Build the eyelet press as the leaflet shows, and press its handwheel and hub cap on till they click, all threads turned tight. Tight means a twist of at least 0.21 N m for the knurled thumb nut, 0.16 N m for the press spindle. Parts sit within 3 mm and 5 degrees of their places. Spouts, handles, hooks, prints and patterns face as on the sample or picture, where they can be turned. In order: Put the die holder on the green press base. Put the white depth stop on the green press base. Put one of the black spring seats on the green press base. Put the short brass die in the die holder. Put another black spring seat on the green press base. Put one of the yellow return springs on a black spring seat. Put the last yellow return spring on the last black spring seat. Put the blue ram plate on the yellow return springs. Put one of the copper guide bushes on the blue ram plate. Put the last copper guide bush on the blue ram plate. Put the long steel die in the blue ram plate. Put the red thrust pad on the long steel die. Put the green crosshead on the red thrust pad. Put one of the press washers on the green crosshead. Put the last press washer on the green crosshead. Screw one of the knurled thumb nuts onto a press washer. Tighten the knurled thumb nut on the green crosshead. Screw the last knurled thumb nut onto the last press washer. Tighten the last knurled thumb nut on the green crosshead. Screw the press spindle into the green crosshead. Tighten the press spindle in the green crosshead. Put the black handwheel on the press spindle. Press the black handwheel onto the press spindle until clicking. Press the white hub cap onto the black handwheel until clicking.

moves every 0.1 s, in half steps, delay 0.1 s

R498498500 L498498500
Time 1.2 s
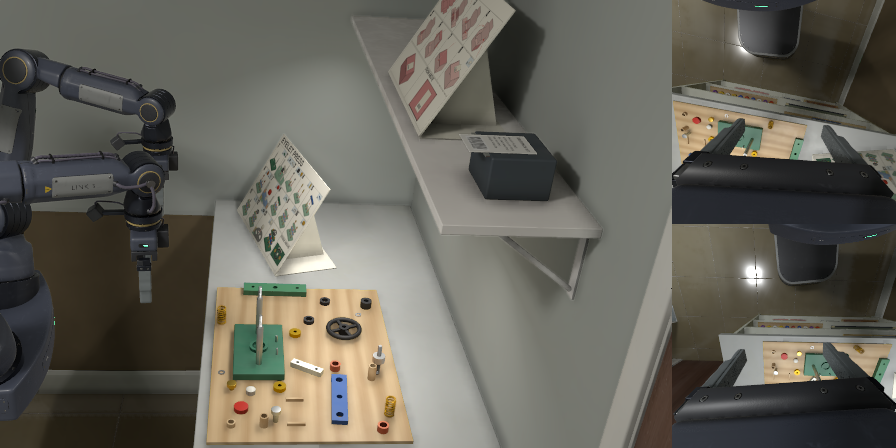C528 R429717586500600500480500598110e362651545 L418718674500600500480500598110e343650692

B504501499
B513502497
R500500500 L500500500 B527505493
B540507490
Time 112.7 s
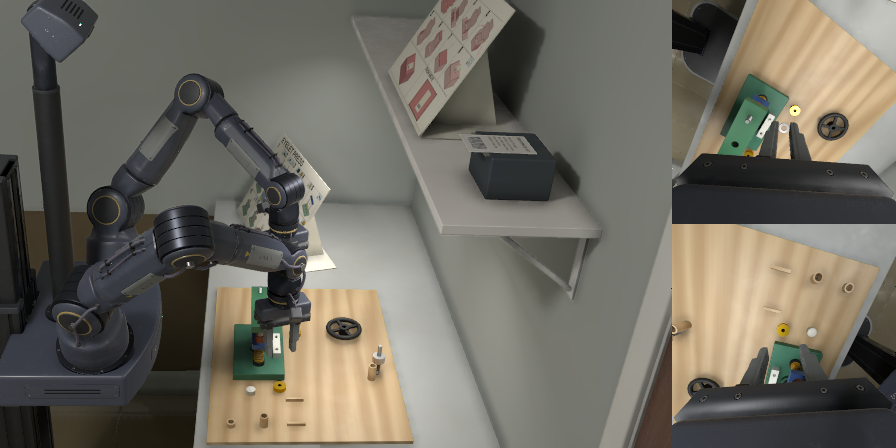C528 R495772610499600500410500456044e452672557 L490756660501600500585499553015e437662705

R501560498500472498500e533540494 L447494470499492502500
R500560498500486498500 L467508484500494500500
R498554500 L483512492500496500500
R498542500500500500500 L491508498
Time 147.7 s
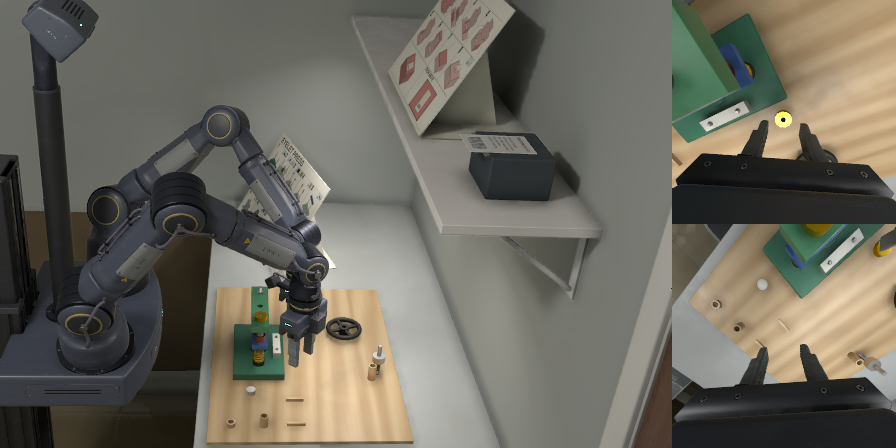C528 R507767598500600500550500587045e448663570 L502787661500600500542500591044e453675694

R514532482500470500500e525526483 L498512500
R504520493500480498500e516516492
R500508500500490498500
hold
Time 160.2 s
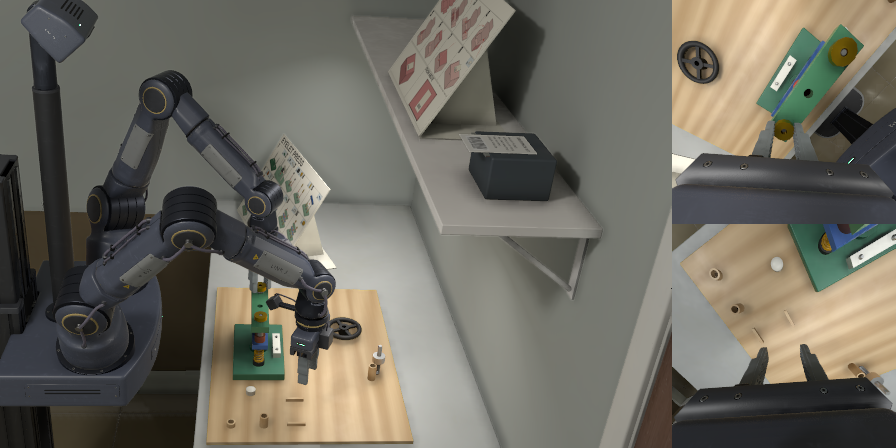C528 R510773595500600500533500595045e453669567 L480759655499600500412499452026e423653679

L498500500500618498500
L498500500500616498500
L498500500500616500500
L498500500500614500500
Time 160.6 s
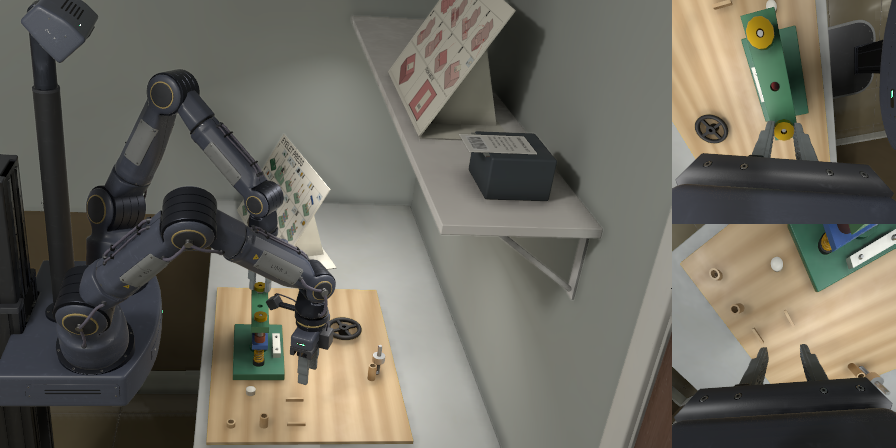C528 R510773595500600500533500595045e453669567 L480759655500600500405500531026e426654686

L498500500500614500500
L498500500500616500500
L498500500500614500500
L498500500500614500500
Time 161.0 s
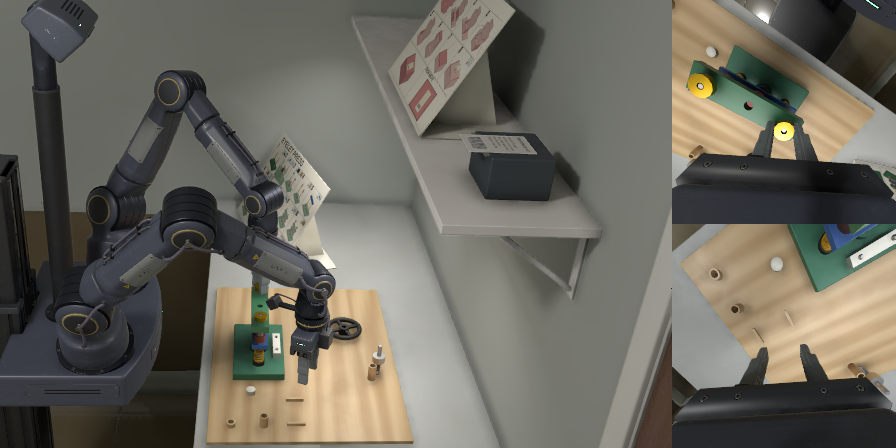C528 R510773595500600500533500595045e453669567 L480759655500600500457499590026e428655692

L498500500500614500500e519512534
L498500500500618500500
L498500500500616500500
L498500500500616500500
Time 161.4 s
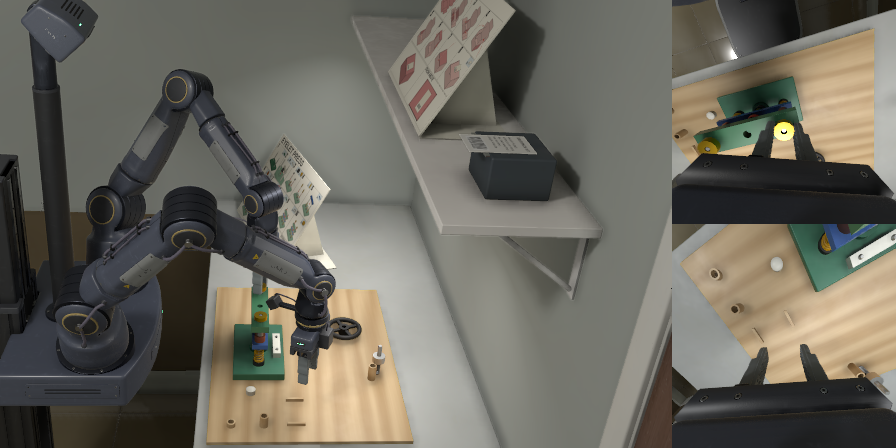C528 R510773595500600500533500595045e453669567 L480760655500600501536500593026e432657699

L498500500500616500500
L498500500500616500500
L498500500500614500500
L498500500500614500500
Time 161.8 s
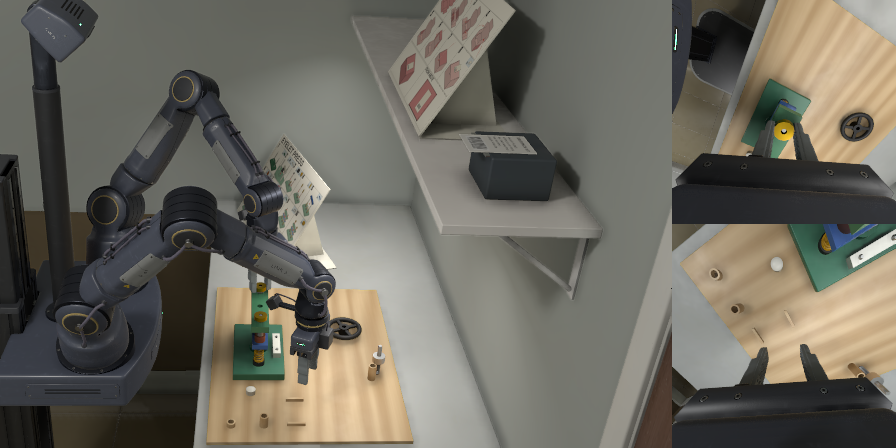C528 R510773595500600500533500595045e453669567 L480760655500600500596500528026e435660705

L498500500500616500500
L498500500500616500500
L498500500500616500500
L498500500500616500500
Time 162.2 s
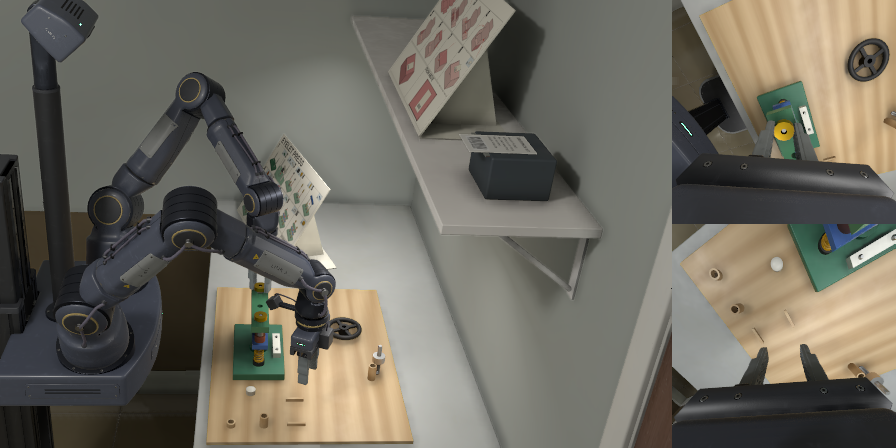C528 R510773595500600500533500595045e453669567 L480760655500600500591500458026e437663709

L498500500500616500500
L498500500500616500500
L498500500500616500500
L498500500500614500510
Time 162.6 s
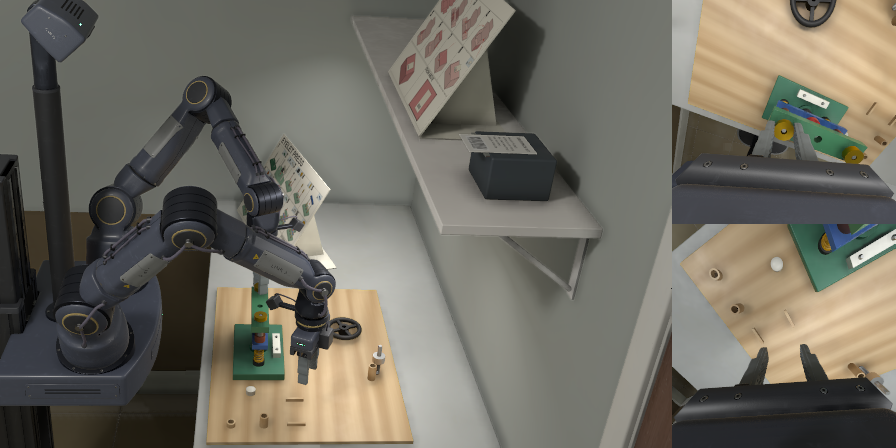C528 R510773595500600500533500595045e453669567 L480760655500600500531500405026e441667714

L498500500500618500509e521532526
L498500500500608500500
L498500500500570500500
L498498500500530500500
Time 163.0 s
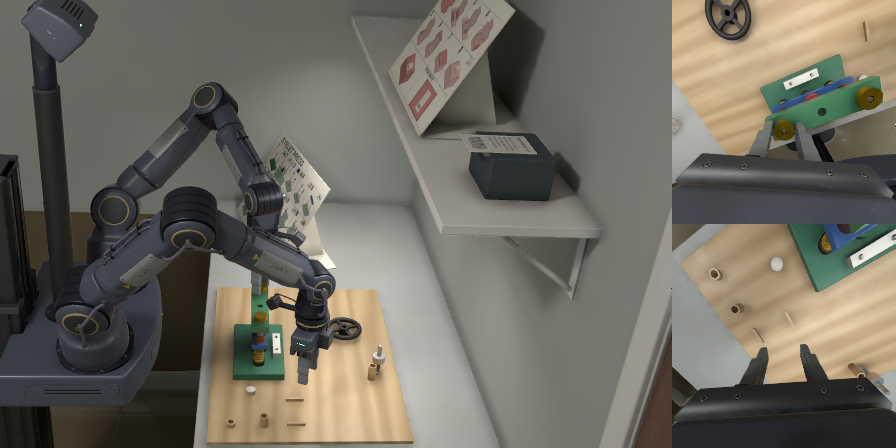C528 R510773595500600500533500595045e453669566 L480760655500600500454500411036e444673719

L498498499
hold
hold
hold
L498498500500454500500
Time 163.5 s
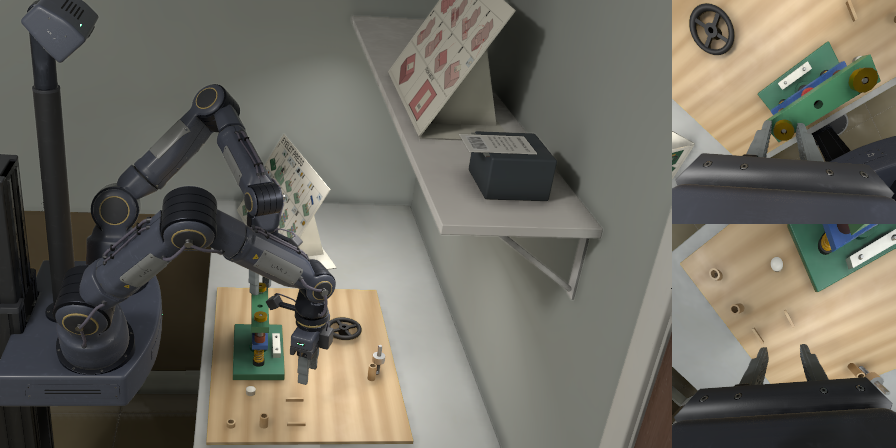C528 R510773595500600500533500595045e453669567 L480760655500600500443500418035e445674719

L498498500500408500500
L498498500500386500500
L496500501500384500500
L498500500500386500500
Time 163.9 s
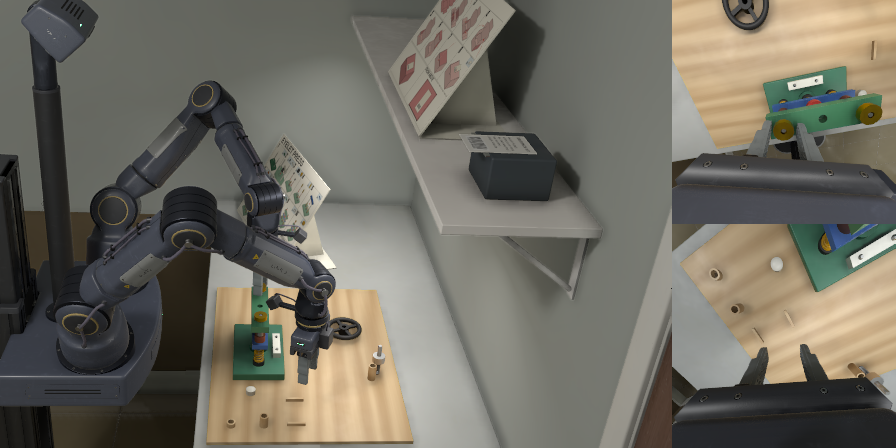C528 R510773595500600500533500595045e453669567 L480760655500600500490500400035e442670716

L498498500500384500500
L498498500500384500500
L498498500500384500500
L498498500502384500500
